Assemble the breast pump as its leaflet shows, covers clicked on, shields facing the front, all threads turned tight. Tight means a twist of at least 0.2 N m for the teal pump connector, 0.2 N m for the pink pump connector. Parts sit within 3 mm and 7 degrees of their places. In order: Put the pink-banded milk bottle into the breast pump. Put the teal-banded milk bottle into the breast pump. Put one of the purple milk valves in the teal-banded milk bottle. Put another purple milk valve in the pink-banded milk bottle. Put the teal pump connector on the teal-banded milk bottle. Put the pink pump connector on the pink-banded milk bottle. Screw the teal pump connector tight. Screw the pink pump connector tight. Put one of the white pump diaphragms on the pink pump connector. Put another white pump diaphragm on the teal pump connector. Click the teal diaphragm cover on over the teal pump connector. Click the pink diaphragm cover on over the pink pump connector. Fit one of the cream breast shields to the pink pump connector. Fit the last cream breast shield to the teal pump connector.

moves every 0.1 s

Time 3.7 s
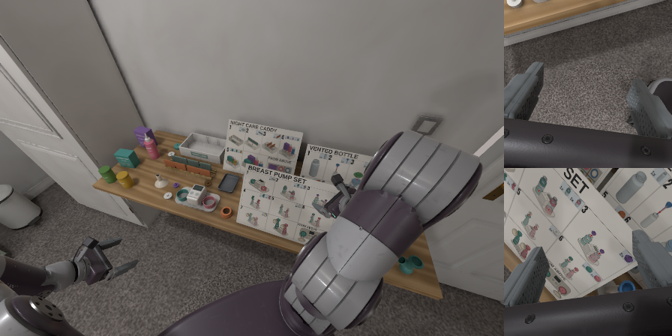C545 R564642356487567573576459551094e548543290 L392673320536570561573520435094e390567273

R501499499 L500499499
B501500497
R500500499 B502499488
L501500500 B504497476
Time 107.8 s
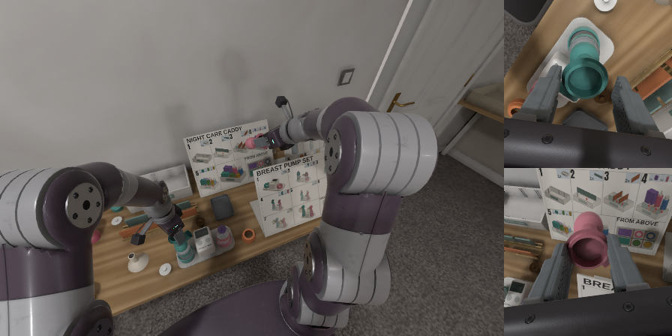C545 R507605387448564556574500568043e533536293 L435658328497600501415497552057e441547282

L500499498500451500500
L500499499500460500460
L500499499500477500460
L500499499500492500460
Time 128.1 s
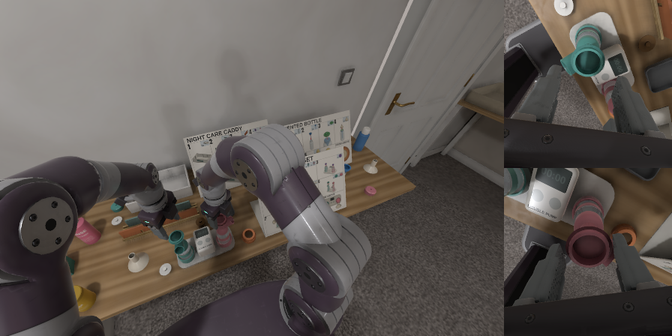C545 R472658340500600500551500586059e505550305 L435642327499600500523500597058e441542273

hold
hold
R500499499500498500500
R500500499500484500500
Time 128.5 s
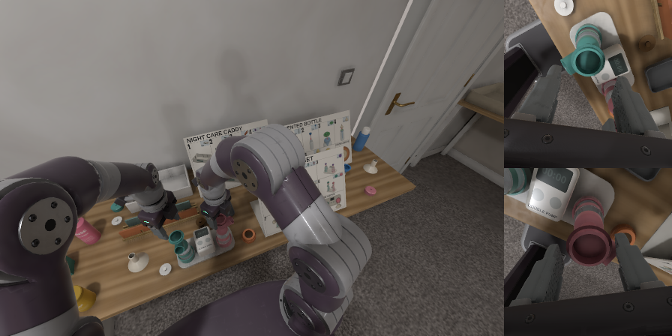C545 R472658340500600500547500588059e505550305 L435642327499600500523500597058e441542272

R501500499500467499500
R501499499501454499500
R501499499501446499500
R501499499501444499500
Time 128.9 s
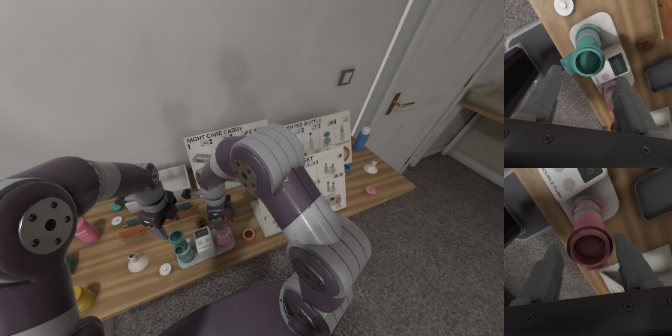C545 R472658340500600500479500598059e505550305 L435642327499600500523500597058e441542272

R500499499501443499500
R500499499500443499500
R500500499500443499500
R500500499501443499500
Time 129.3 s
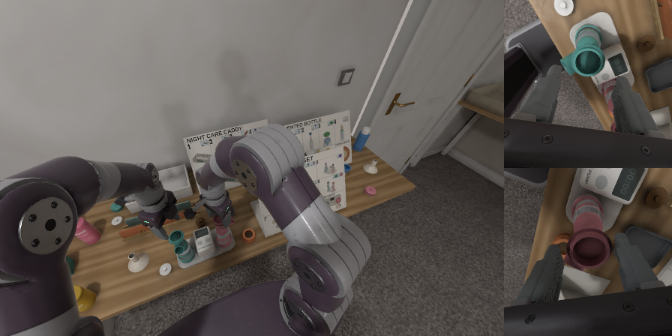C545 R472658340500600500413500549059e505550305 L435642327499600500523500597058e441542272

R501499499501443499500
R501499499501443499500
R501499500501443499500
R500499500501443499500
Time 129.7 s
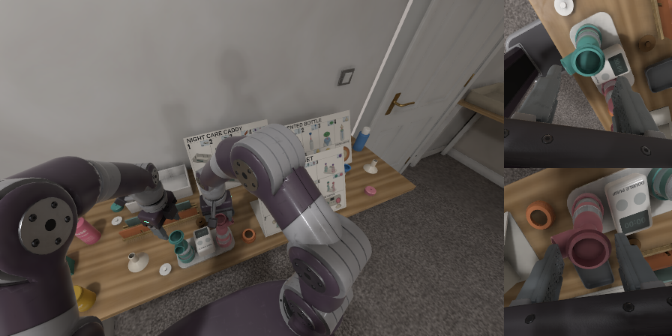C545 R472658340500600501406500466059e505550304 L435642327499600500523500597058e441542273

R500499499500443499500
R500500499500443499500
R500500499501443499500
R501499499501443499500
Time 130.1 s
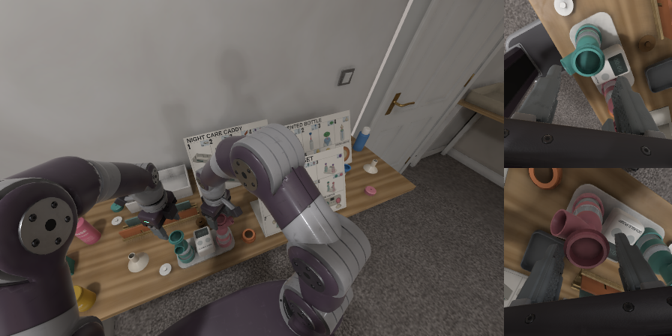C545 R472658340500600500464500407059e505550305 L435642327499600500523500597058e441542272

R501499499501443499500
R500499499501444499500
R500499499501443499500
R500499499501443499500
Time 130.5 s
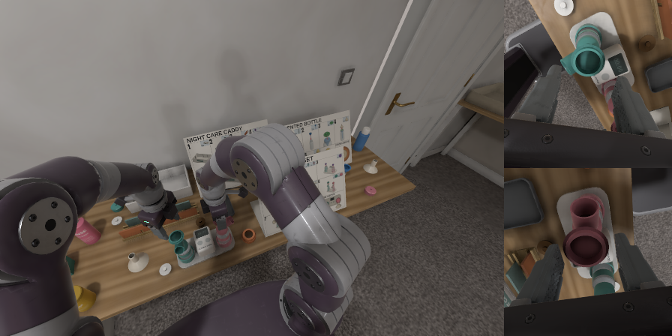C545 R472658340500600500546500411059e505550305 L435642327499600500523500597058e441542272

R501500499501443499500
R501500499501443499500
R501499499501443499500
R500499499501443499500
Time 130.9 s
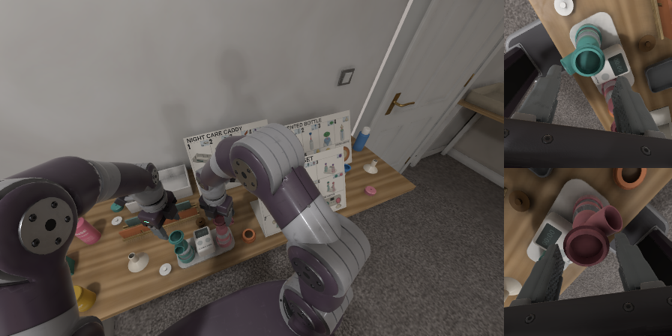C545 R472658340500600500597500477059e505550305 L435642327499600500523500597058e441542272

R500499499501444499500
R500499500501450500500
R501499499500460500460
R501500499500477500460
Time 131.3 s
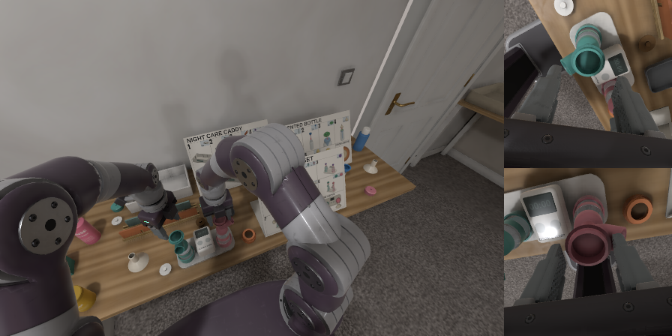C545 R472658340500600500591500542042e505550305 L435642327499600500523500597058e441542272

R501500499500492500460
R500500499500499500490
R500500499500503500490
R500501499500517500490
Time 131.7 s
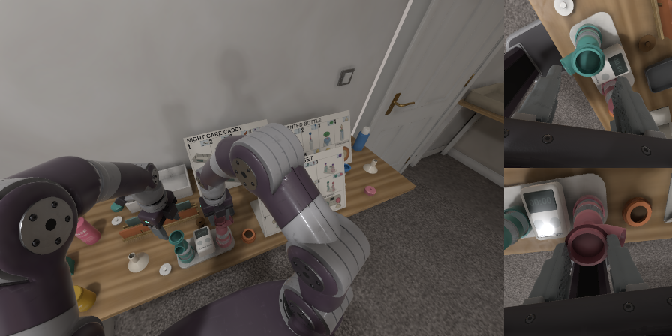C545 R472658340500600500591500541042e505550305 L435642327499600500523500597058e441542273

R501503499500533501500
R501503499500546501500
R501503499499554501500
R500503500499557501500
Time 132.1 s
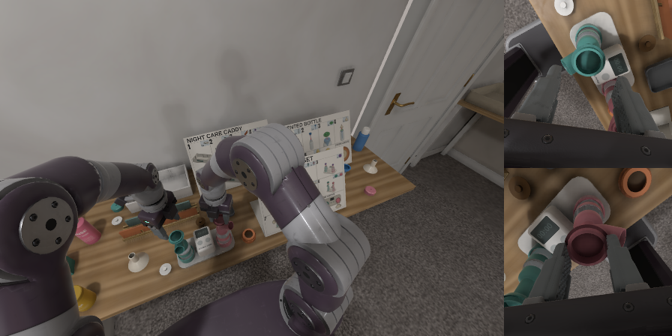C545 R472658341500600500596501473042e505550305 L435642327499600500523500597058e441542273

R500503499499559501500
R500503499499559501500
R501503499499558502500
R501503499499557502500
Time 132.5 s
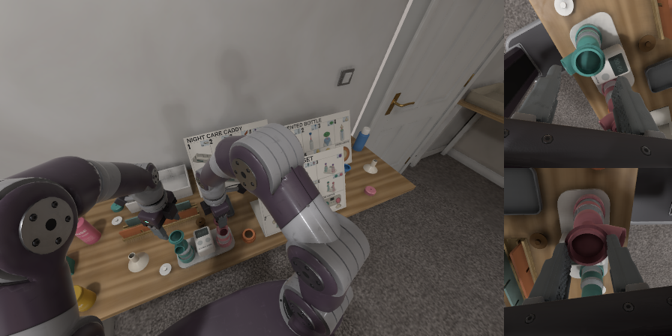C545 R472658341500600500543501410042e505550305 L435642327499600500523500597058e441542273

R501503499499558501500
R501503499499558501500
R501503499499559501500
R501503498499558501500
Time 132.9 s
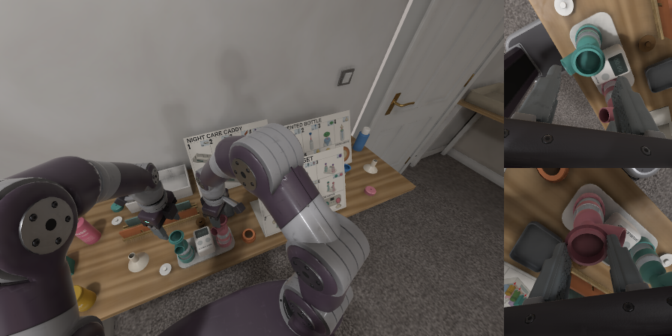C545 R472658341500600501460501408042e505550305 L435642327499600500523500597058e441542273

R501503498499558501500
R501503498499558502500
R501503498499558502500
R501503498499558502500
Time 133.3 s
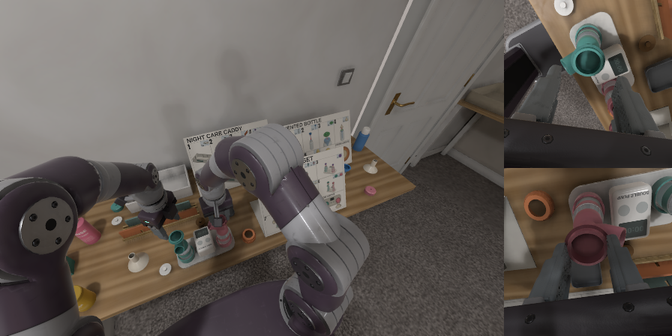C545 R472658341501600501405501470042e505550305 L435642327499600500523500597058e441542273

R500503498499558502500
R500503498499557502500
R500503498499558502500
R499503498499558503500
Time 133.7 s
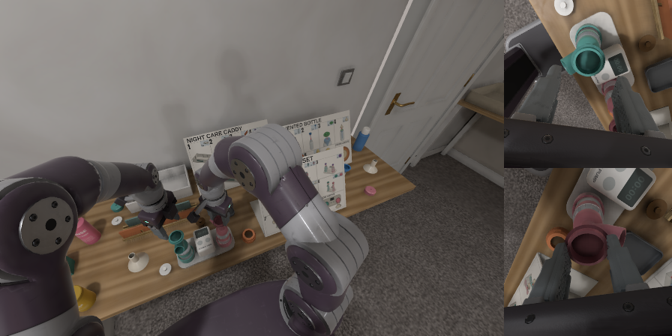C545 R472658341502600500414501552042e504550305 L435642327499600500523500597058e441542273

R499503498499559503500
R500503499500558502500
R500503499500558502500
R500503499500558502500
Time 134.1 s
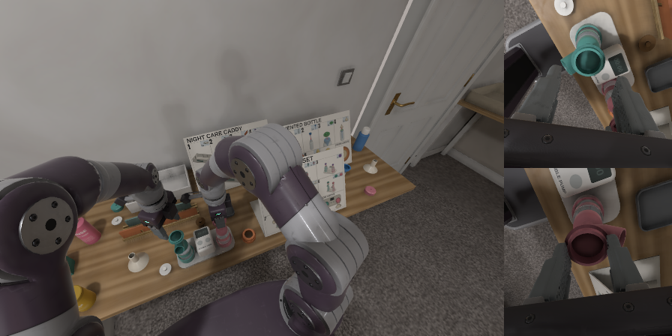C545 R472658341500600499483501599042e504550306 L435642327499600500523500597058e441542273

R500503499500554501500
R500503499500535501500
hold
R500503499500503500500
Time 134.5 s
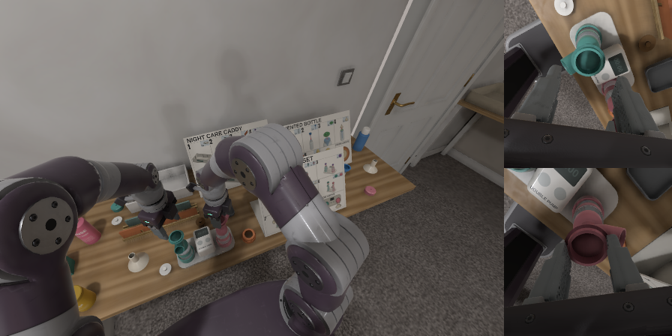C545 R472659341500600500524500597042e505550306 L435642327499600500523500597058e441542273

hold
hold
R501503499500517500500
R501503499500531501500
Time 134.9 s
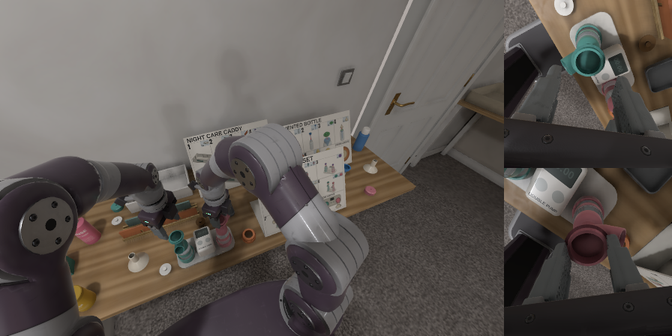C545 R472659341500600500539500592042e504550306 L435642327499600500523500597058e441542273

R501503499500523500500
R500503499500509500500
hold
hold
R501501499
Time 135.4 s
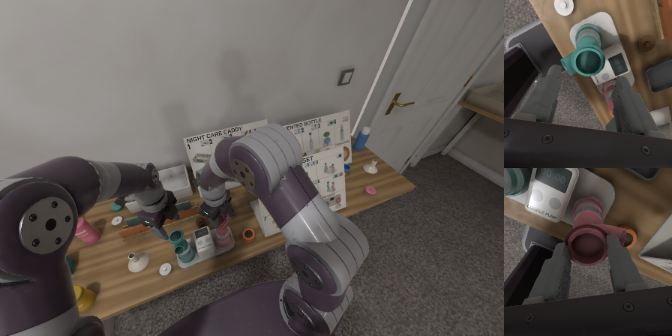C545 R472659341500600500551500586042e504550306 L435642327499600500523500597058e441542273

R501500499500501500516
hold
R500499499
hold
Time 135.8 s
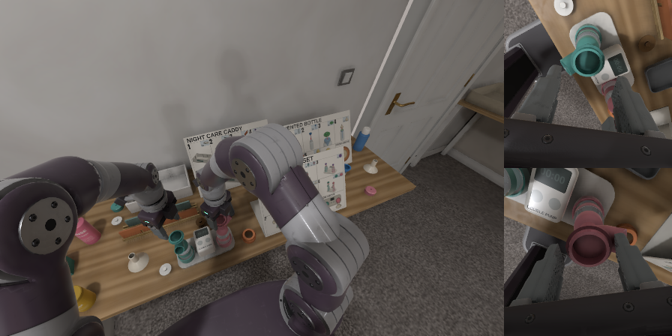C545 R472659340500600500552500585058e505550305 L435642327499600500523500597058e441542272

R500499499500497500500
R501499499501484500500
R501499499501469500500
R500499499501457499500
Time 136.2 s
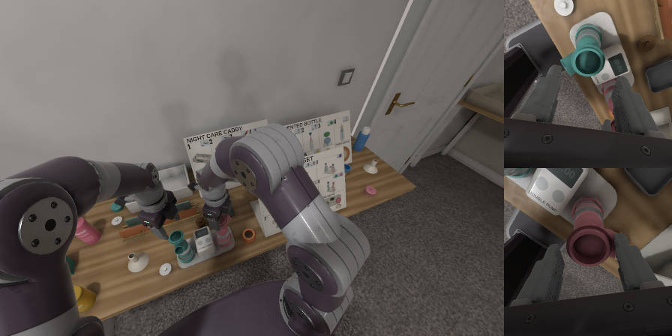C545 R472659340500600500522500598058e505550305 L435642327499600500523500597058e441542272

R500500499500450499500
R501500499500447499500
R501500500501446499500
R501499500501446499500
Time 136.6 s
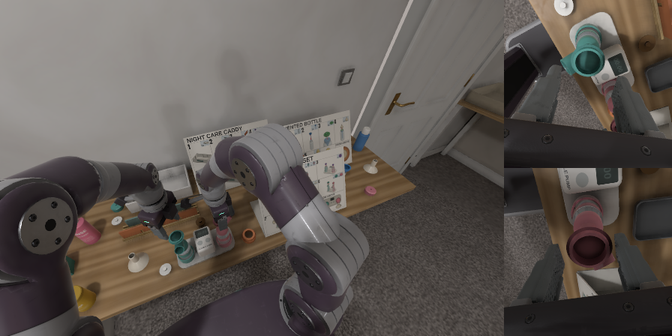C545 R472659340500600500446500584058e505550305 L435642327499600500523500597058e441542272

R500499499501446499500
R500499499501446499500
R501500499500446499500
R501500499500446499500
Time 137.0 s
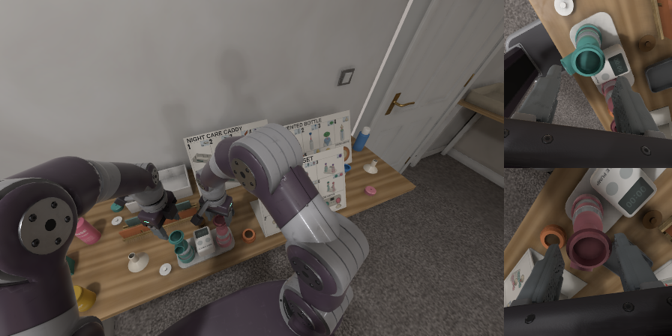C545 R472659340500600500402500519058e505550305 L435642327499600500523500597058e441542273

R500499499501446499500
R500499499501447499500
R501499499501447499500
R501500499500453499500
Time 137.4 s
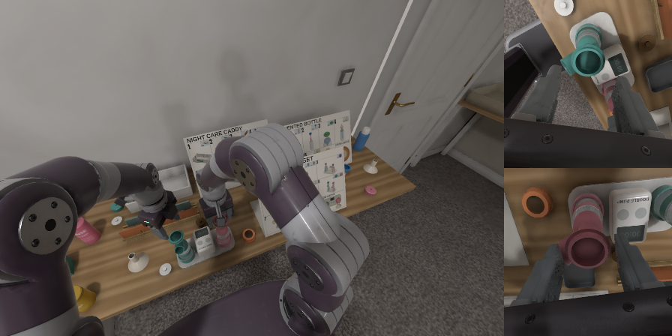C545 R472659340500600501417500444058e505550305 L435642327499600500523500597058e441542273

R501500499500462499460
R500499499500478499460
R500499499501492500460
R500499499501499500490
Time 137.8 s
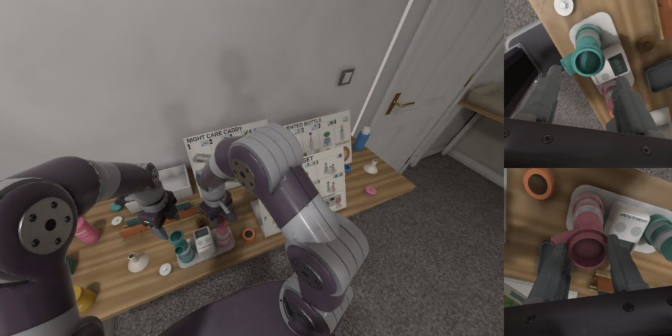C545 R472659340500600501436500423043e505550305 L435642327499600500523500597058e441542272

R501499499500502500490
R501501499500511500490
R500503499500522501500
R500504499500531501500
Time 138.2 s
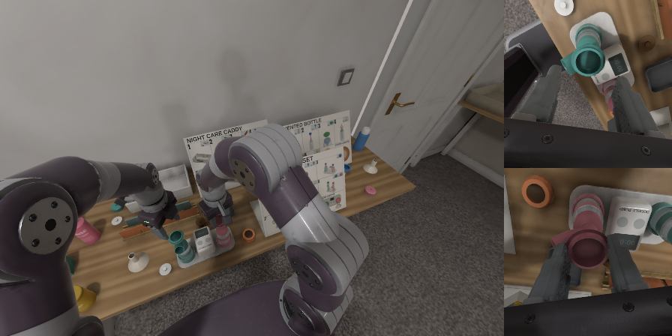C545 R472659341500600501421501439043e504550305 L435642327499600500523500597058e441542273

R501505499499536501500
R501507499499539501500
R500508499499539501500
R500509499499534501500
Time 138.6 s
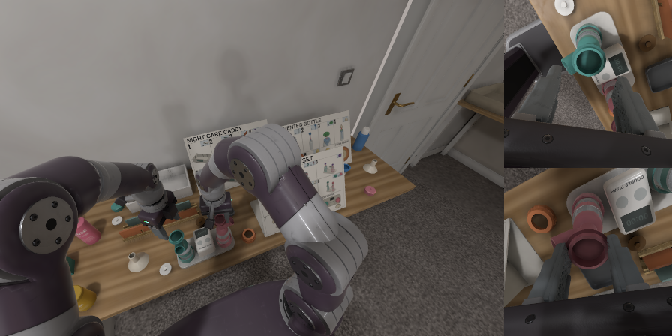C545 R472659341500600501400501490043e504551306 L435642327499600501523500597058e441542273

R500510499499528501500
R501510499499517501500
hold
hold
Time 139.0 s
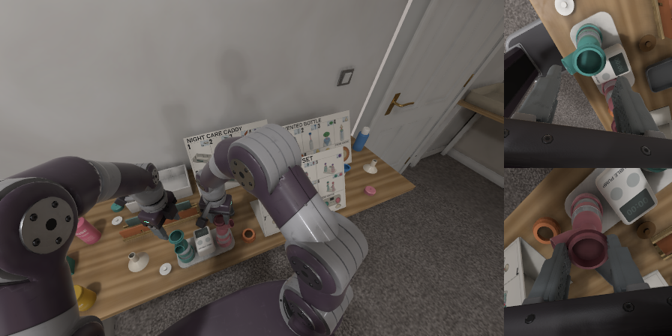C545 R472659341500600501401500511043e504551306 L435642327499600501523500597058e441542273

R501509499499501500500
R501510499499506500500
R501510499499511500500
R501510499499515500500
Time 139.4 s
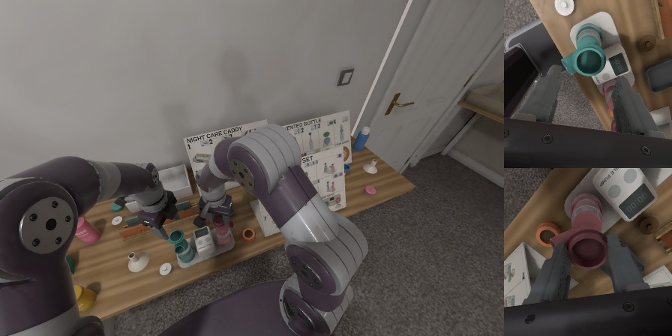C545 R472659341500600501402500522043e504551306 L435642327499600501523500597058e441542273

R501510499499517500500
R501510499499518501500
R501511499499519501500
R501510499499519500500
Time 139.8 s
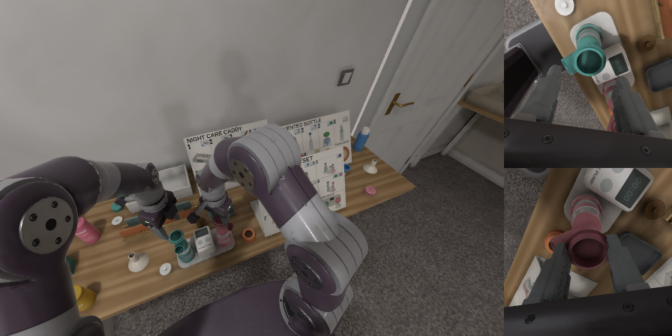C545 R472659341500600501412499547043e504551306 L435642327499600501523500597058e441542273

R501510499498519500500
R501510499499519501500
R502511499499519501500
R501511499499519500500
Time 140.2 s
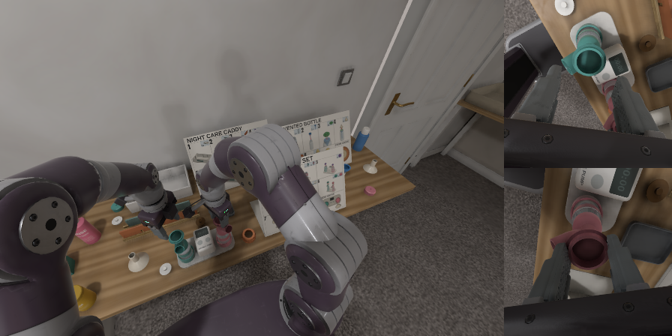C545 R472659341500600500427500568043e504551307 L435642327499600501523500597058e441542273

R501510499499519500500
R500500501500500500500
hold
hold
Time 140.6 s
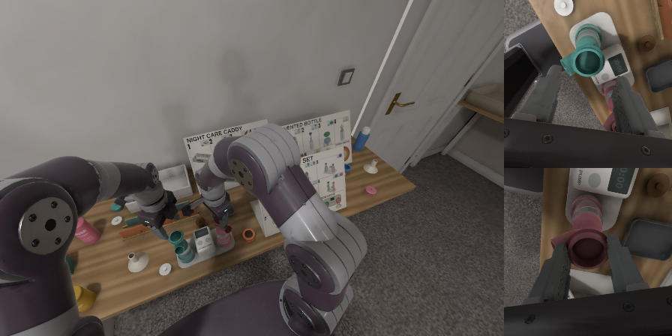C545 R472659341501600500429501571043e504551306 L435642327499600500523500597058e441542272

hold
hold
hold
R501500498
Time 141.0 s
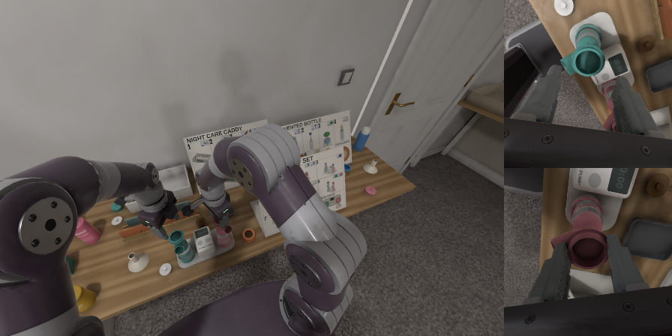C545 R472659341501600500429501571043e504551306 L435642327499600500523500597058e441542273

R501500497501502501500
R501500497500512501500
R501500498500524501500
R501500499500529501500
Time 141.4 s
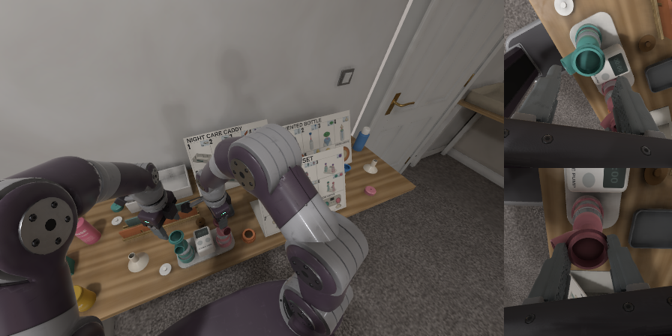C545 R472659340500600500448500585043e504550305 L435642327499600500523500597058e441542273

R500500499500528501500
R500500499500518501500
hold
hold
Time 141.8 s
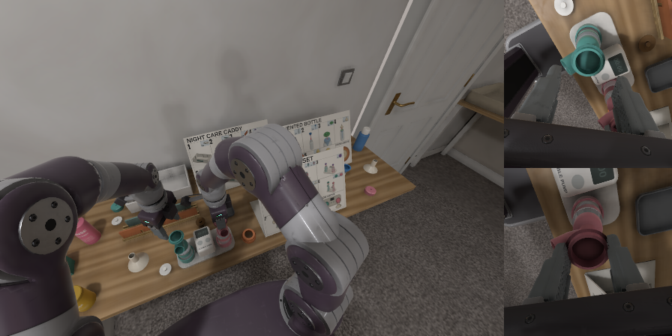C545 R472659340500600500467500594043e504550305 L435642327499600500523500597058e441542273

R500500499500500500500
hold
hold
R501500499500500500516
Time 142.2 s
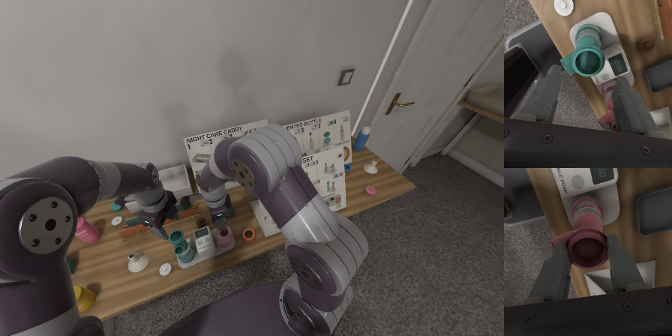C545 R472659340500600500467500594043e504550305 L435642327499600500523500597058e441542273

hold
hold
hold
hold
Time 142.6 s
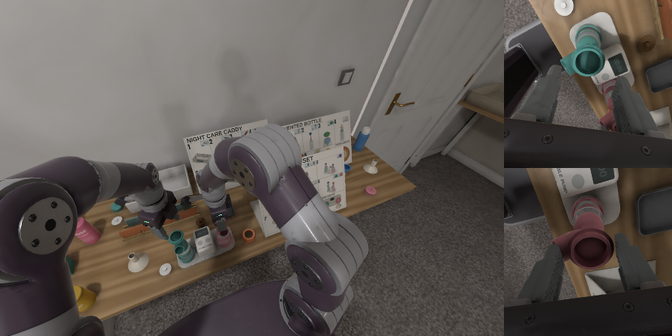C545 R472660340500600500467500594059e504551305 L435642327499600500523500597058e441542272

R500496499
R500492499
R500485499
R501479499
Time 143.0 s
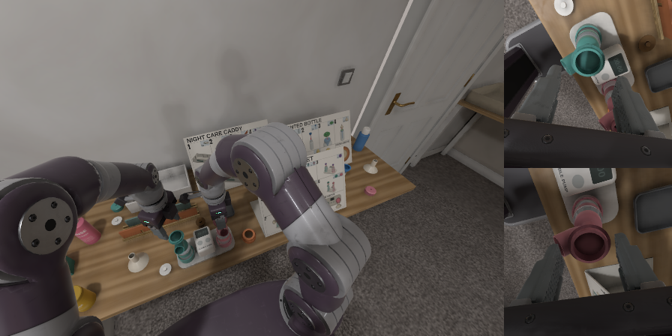C545 R472655340500600500467500594059e506549304 L435642326499600500523500597058e441542272

R501475499
R501473499
R501478499500500500500
R500484499
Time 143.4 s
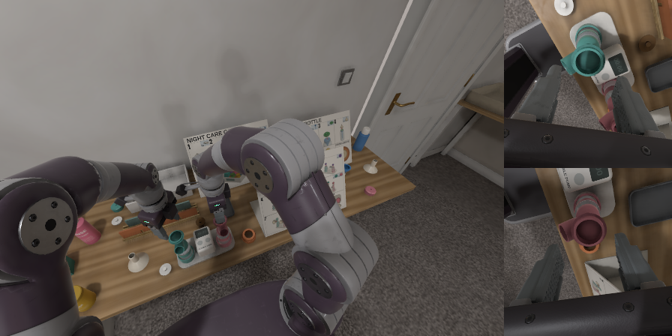C545 R472645340500600501467499594059e509545300 L435642327499600500523500597058e441542273

R500492499
hold
hold
L494499501500495500500
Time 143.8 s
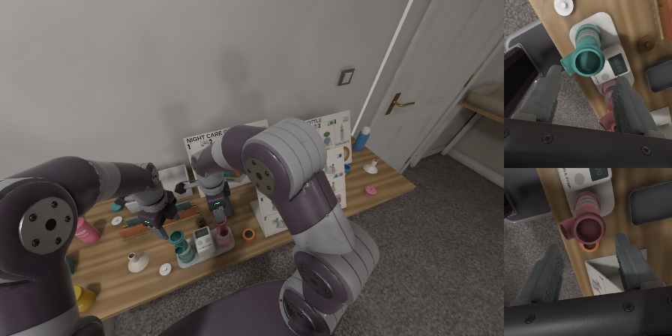C545 R472644340500600500467500594059e510544299 L435642327499600500522500597058e441542273

L487499504501488499500
L479499509501476498500
L472499512501464497500
L469499512501456496500
